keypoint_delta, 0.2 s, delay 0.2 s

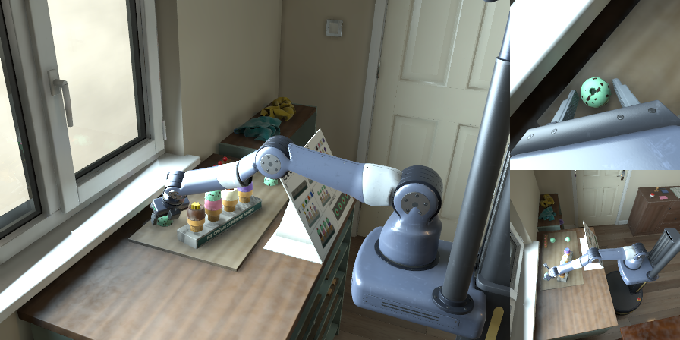R -283 869 1403, -31 82 48, 84 0 54, 67. Base. Camera 900, 1 44 90, 100 -2 0

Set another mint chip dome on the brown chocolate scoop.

R500500499516500512484500491 B500500500
